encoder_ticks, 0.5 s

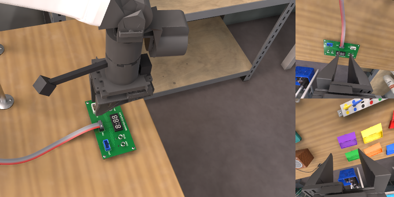R joints 0 22 76 80 90 1, 396 -297 127, 3 1 -100, 1 100 1, 75. L joints 3 29 77 74 90 8, 416 272 80, 0 0 -100, -8 100 0, 29. Camera 370 -71 632, 22 52 -83, 97 -22 12
2051,2303,2912,2955,3068,2055,75,2086,2379,2927,2887,3070,2141,29

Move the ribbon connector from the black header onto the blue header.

2051,2303,2912,2955,3068,2055,75,2097,2401,2962,2826,3072,2179,29
